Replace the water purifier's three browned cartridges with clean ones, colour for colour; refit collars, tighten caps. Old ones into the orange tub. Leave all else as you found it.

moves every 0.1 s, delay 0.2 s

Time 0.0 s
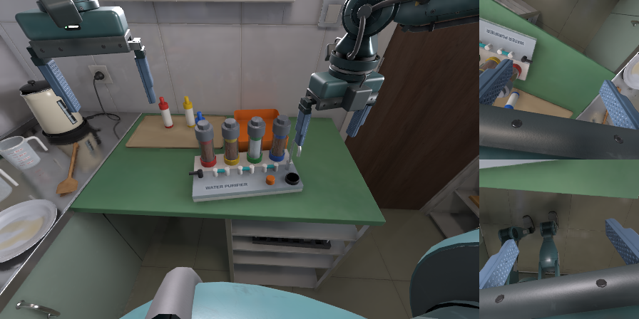C543 R546570336501600500597499525110e602497290 L449548331499600500403499476110e402504273

hold
B503502495
B511505484
B522510468
B533515453
B542519441
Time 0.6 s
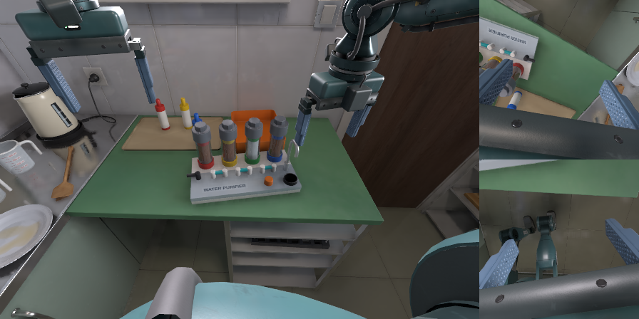C543 R546570336501600500597499525110e602497290 L449547331499600500403499476110e402504271

B547520434
B549521430
B549521431
B545519436
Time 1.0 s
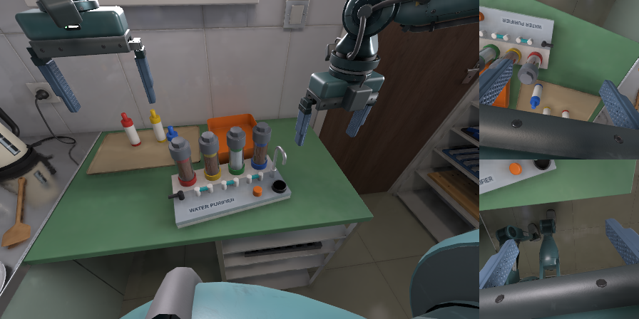C543 R546570336501600500597499525110e602497290 L449548331499600500403499476110e403504268

B539516445
B530513456
B519509471
B508504487
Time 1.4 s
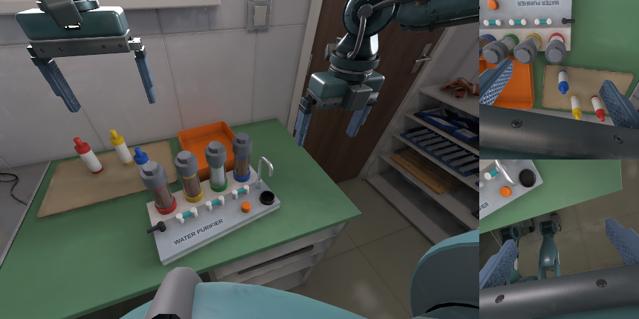C543 R546570336501600500597499525110e602497289 L449548331499600499403499476110e403504269

hold
hold
hold
hold
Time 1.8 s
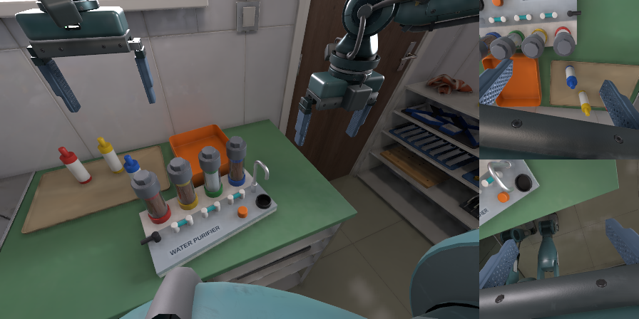C543 R546570336501600500597499525110e602497290 L449548331499600499403499476110e402504273

hold
hold
L494500490500481500460
L488500480500462500460
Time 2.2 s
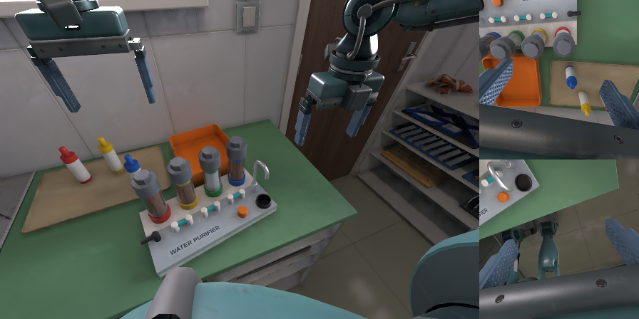C543 R546570336501600500597499525110e602497290 L449548331499600500403499476110e402504273

L485500475500453499460e483490474
L484500474500449499500e484489472
L484499473499447500500e485491471
L484500472499447500460e486492471
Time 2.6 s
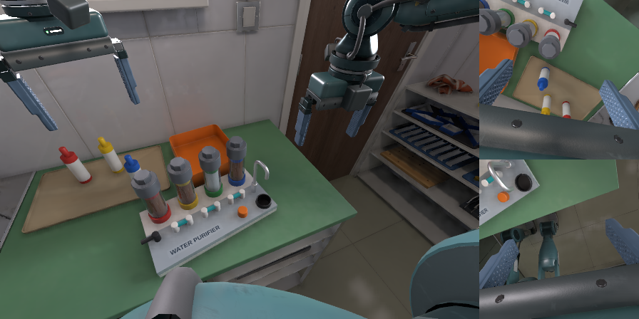C543 R546570336501600500597499525110e602497290 L444548323500600500430500429108e397502266

L484500473500447500461e486493469
L484500473500448500500e487493469
L483500473499448499500e489495468
L484500473499447499500e489498469
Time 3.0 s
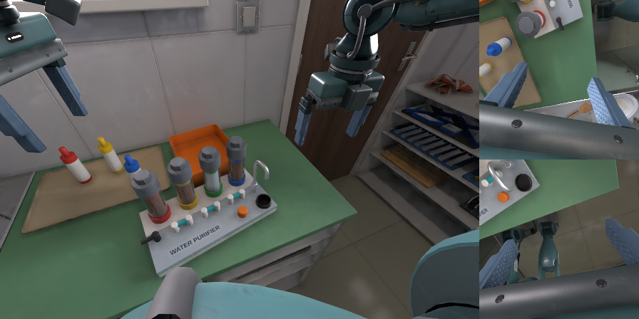C543 R546570336501600500597499525110e602497290 L437548311500600500502500400072e391498253

L484500473499447500500e485506472
L483500473499447500500e482514476
L483500473500447500500e481519478
L483500473500447500500e483519477
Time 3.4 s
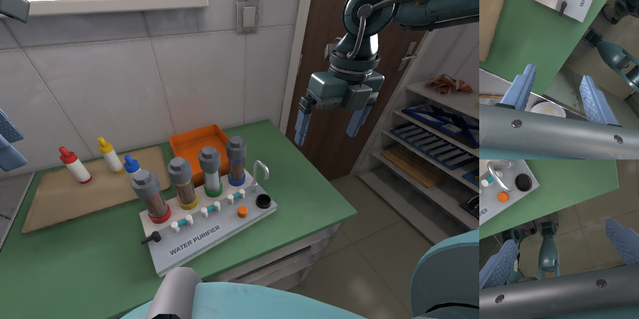C543 R546570336501600500597499525110e602497290 L430548299501600500572500430056e385498240

L483500473499447500500e484520477
L484500473499447500500e486520478
L485500475499450500500e488521480
L486500478499456500500
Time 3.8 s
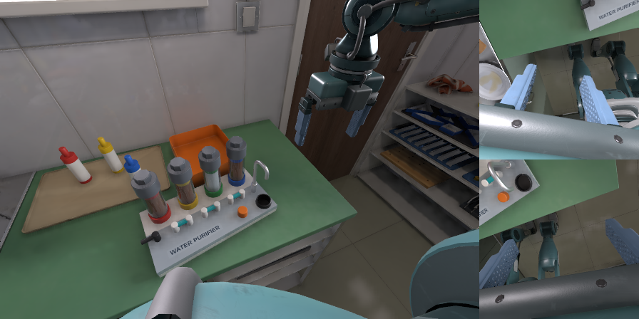C543 R546570336501600500597499525110e602497290 L422548287500600500600500502056e377506230

L492500486499473500500
hold
L500500500
hold
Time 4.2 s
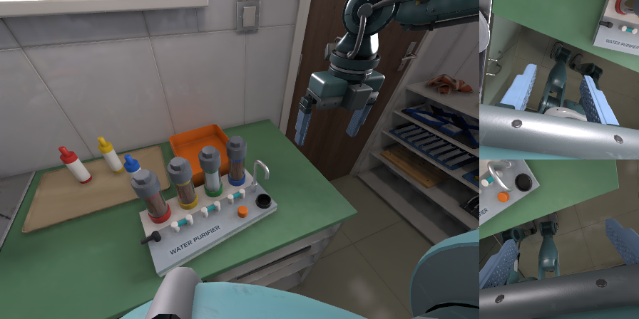C543 R546570336501600500597499525110e602497290 L418548279500600500586500551056e373513222

L500500500500500500500
R500500500500501500500 L500500500
R501499500500502500500
R503498500500504501500
R505497500500507502500
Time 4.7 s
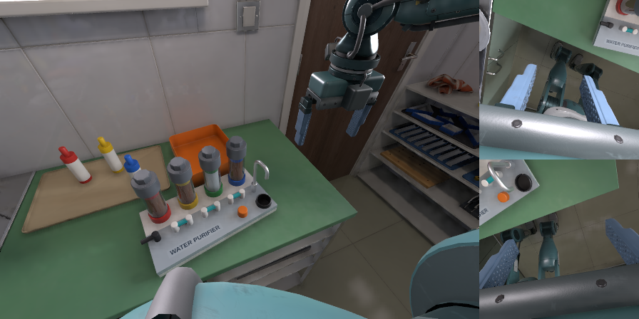C543 R546570336501600500597499524110e602496290 L418548279500600500586500551056e373513222

R506496500501510502500
R507495500501512502500
R508495500500514503500
R509494500500516504500
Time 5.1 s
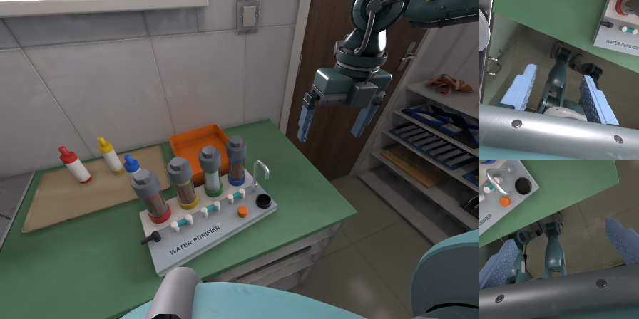C543 R548569336499600500599501515110e604497287 L418548279500600500586500551056e373513222

R510494500500518505500
R510494499499520505500
R510494498498522506500
R511493498498524507500e516511488
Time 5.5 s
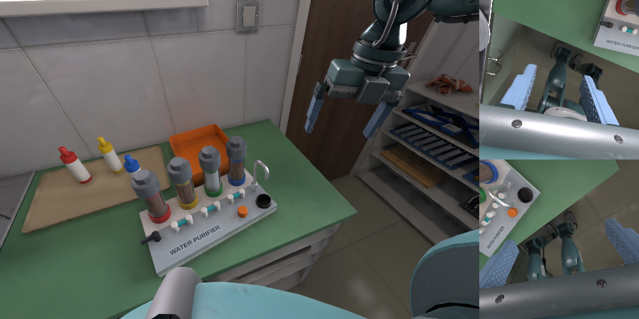C543 R552566336493600502599507491110e609499283 L418548280500600500586500551056e373513222

R511493497497525508500e517514487
R510494497496526508500e516515487
R508495496495528509500e516516487
R507495496494529510500e516518487
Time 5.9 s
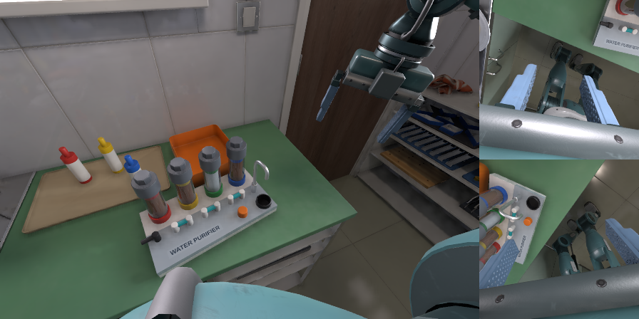C543 R556564335483599503589516457110e615503277 L418548280500600500586500551056e373513222

R506496496493529511500e515520488
R504496496491529512500e514522489
R501496495489529513500e513524491
R498497494487528513500e513527493
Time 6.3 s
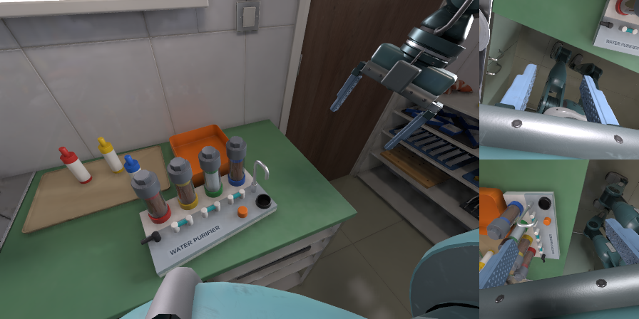C543 R559561333470595504559522422110e622511272 L418548280500600500586500551056e373513222

R496497494486528513500e511529496
R493497495484527514500e509529498
R490496495482526514500e507530501
R487495494480524514500e504529505
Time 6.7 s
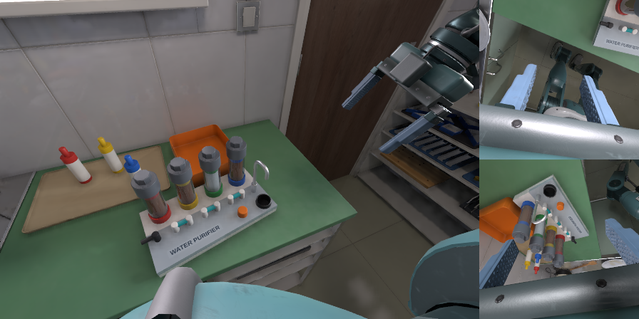C543 R559560331454589504517513402110e628523269 L418548280500600500586500551056e373513222

R484495494478522513500e503531508
R481494494477520513500e501531512
R478494495475518511500e497532515
R476494495474516509500e494532522
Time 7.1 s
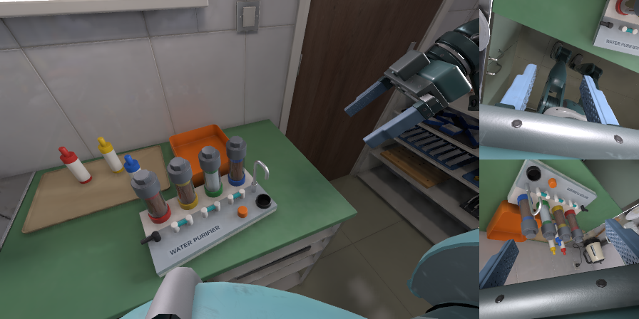C543 R553558329437578500481484403110e630536270 L418548280500600500586500551056e373513222

R473495498473515508500e490530526
R470498501472513505500e485530531
R466502505472510501500e477528540
R463507509474508498500e471524543
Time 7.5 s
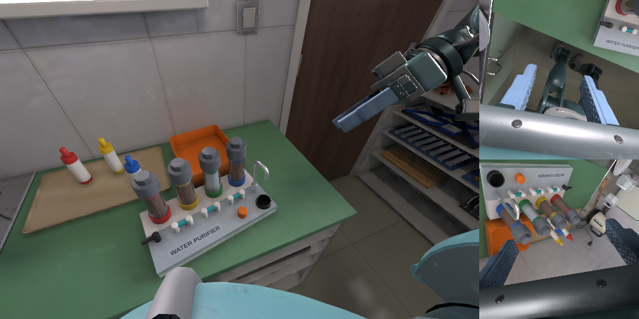C543 R543556327425566490463446424110e627549279 L418548280500600500586500551056e373514222

R461512512478506494500e465521544
R459515513482505491500e461518542
R456516511485504489500e457512540
R453517508487503486500e454507538
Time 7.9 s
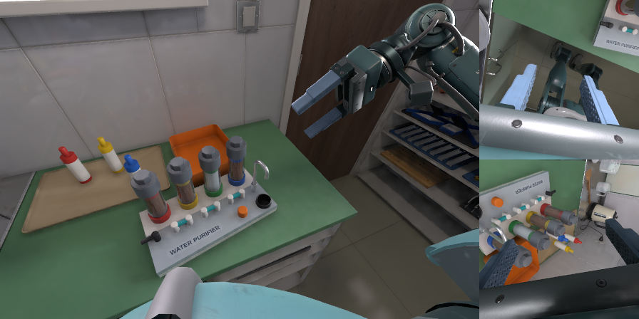C543 R527558330425561475453424454110e615560297 L418548279500600500586500551056e373513222

R451516505490503484500e452501535
R451514502492504483500e449496532
R451512499495504481500e448493527
R452512496497505480500
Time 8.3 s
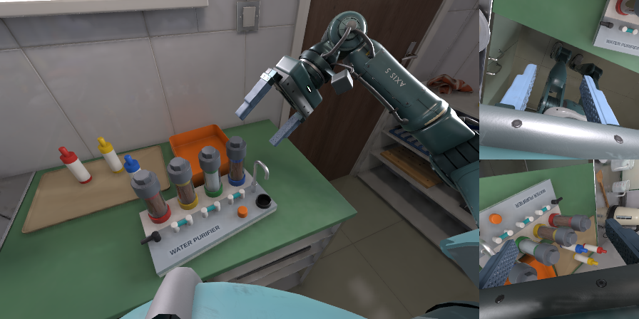C543 R507565334437569466436428472110e595563314 L418548279500600500586500551056e373513222

R454511493500506480500
R457510492503507480500
R460508491505508480500
R462507491507509480500e448480505
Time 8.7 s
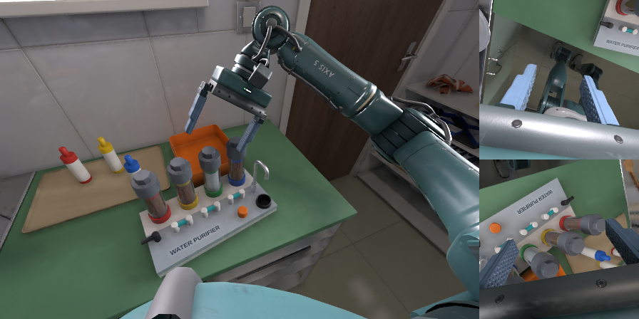C543 R487570333457583466416449481110e572558325 L418548280500600500586500551056e373513222

R465506491508511481500
R466506491508515482500
R468506493508519484500e457476494 Le500500499
R471507495507523487500e462475492
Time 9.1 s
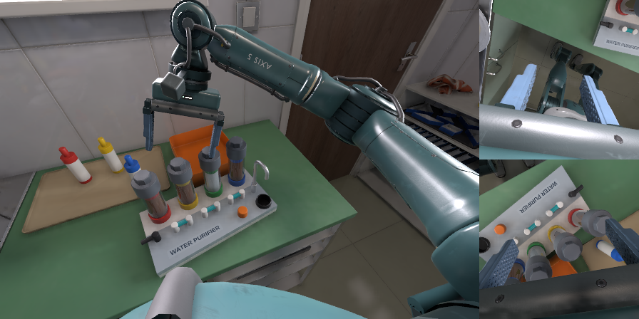C543 R470574329480596479403478490110e549549327 L418548280500600500586500551056e373513222

R475507498505525490500e468480491
R479507500504525492500e473483490
R482507502503525494500e478485490
R485506504502525496500e483487491
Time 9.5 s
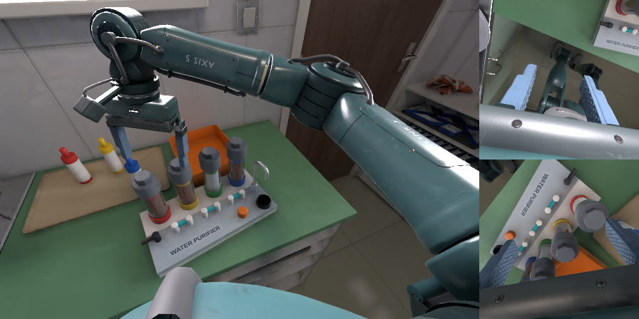C543 R457577327496600492402498521110e532540324 L418548280500600500586500551056e373513222

R487504505502524498500e486490493
R488504506502522499500e488493494
R489503507502520499500e489492493
R491502507501518500500e490492494
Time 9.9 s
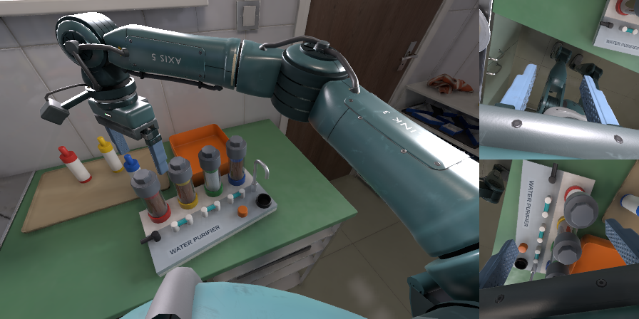C543 R451579328501600496417503555110e524533320 L418547280500600500586500551056e373513222

R492501506501517500500e493493494
R493500506502514500500e492496495
R494500505502512501500e495497497
R496500504501510501500e497497498
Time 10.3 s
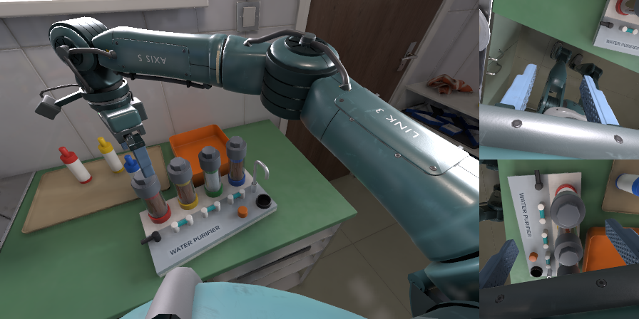C543 R447580331501600498436502577110e519530317 L418548279500600500586500551056e373513222

R497500504501507500500e497497497
R498500503500504500500e497499498
R499500501500502500500e499499499
hold
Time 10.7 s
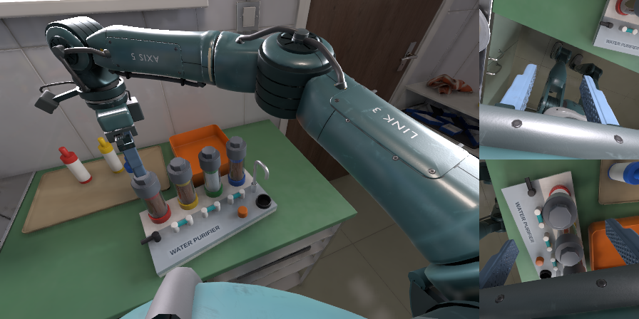C543 R444580333500600500448500585110e517529316 L418548280500600500586500551056e373513222

hold
R499510500500506501460
R499520500500513501460
R500525500500515500460
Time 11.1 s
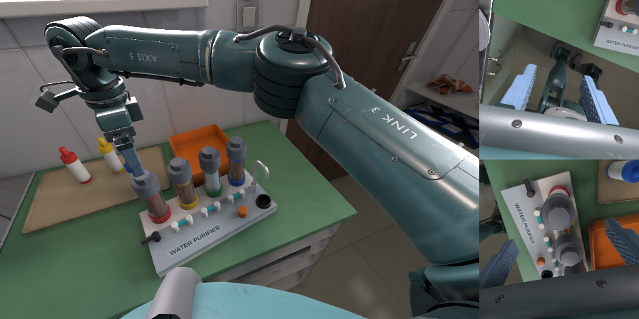C543 R444580334500600500450500586110e517529316 L418548279500600500586500551056e373513222

R500523500500514500460
R500513500500509500463
hold
R500500500
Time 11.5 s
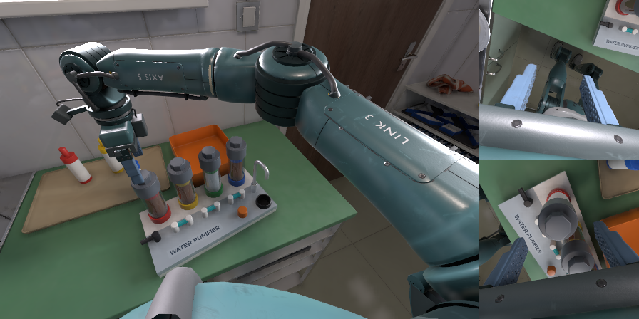C543 R444589333500600500468500595080e517533317 L418548279500600500586500551056e373513222

hold
R500501500500501500500
R500506499500506500500
R500512499500510500500
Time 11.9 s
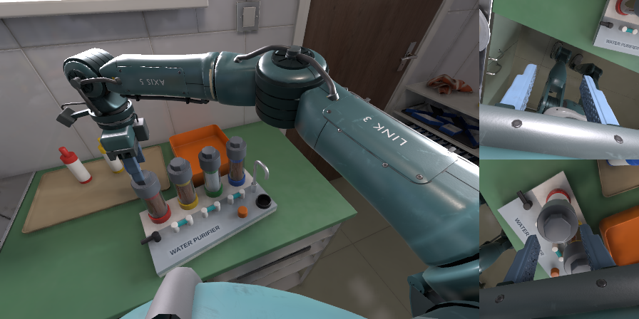C543 R444590333500600500471500596052e517534317 L418548280500600500586500551056e373513222

R499514499500512500500
R499513499500512500500
R499509499500508500500
hold
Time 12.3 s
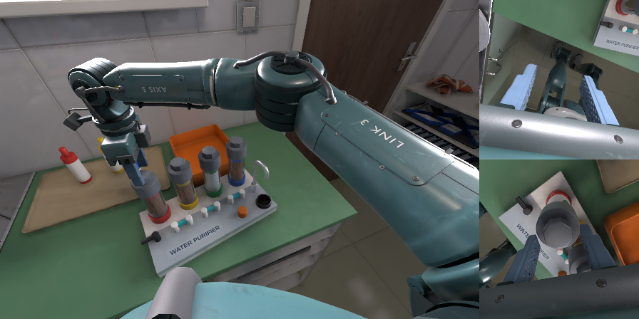C543 R444595333499600500483500599052e517535317 L418548279500600500586500551056e373513222

R500500500
R500499500500500500460
R500499500500500500460
R500500500500500500460
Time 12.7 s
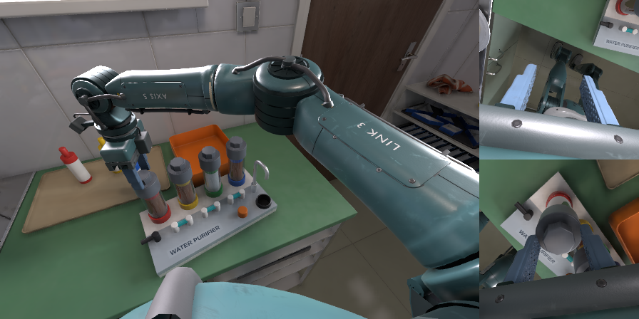C543 R444597333500600500490500599052e517537317 L418548280500600500586500551056e373513222

R500500500500500500460
R500500500500500500490
R500500500500500500490
R500500500500496500490
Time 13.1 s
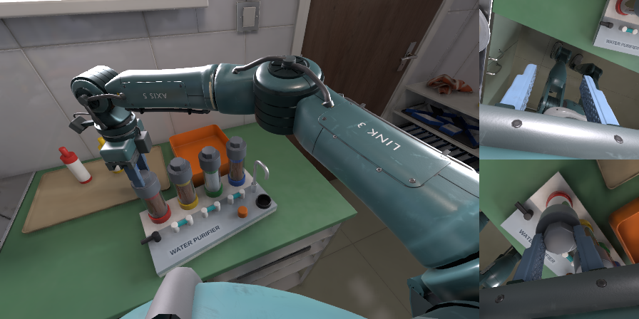C543 R444597333500600500490500600036e517536317 L418548280500600500586500551056e373513222

R500500500500477500500
R500500500500456500500
R500500500500446500500
R500500500500444500500
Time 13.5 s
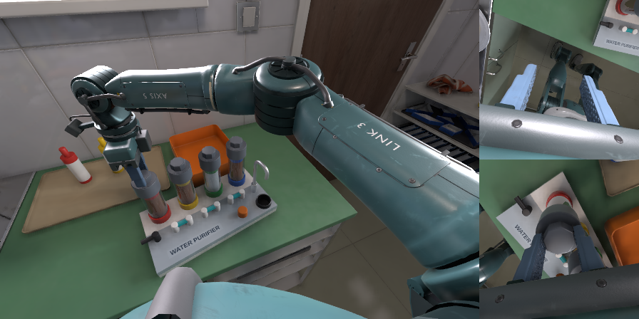C543 R444597333500600500468500595036e517537317 L418548280500600500586500551056e373513222

R500500500501444500500
R500500500501444500500
R500500500500444500500
R500500501501444501500
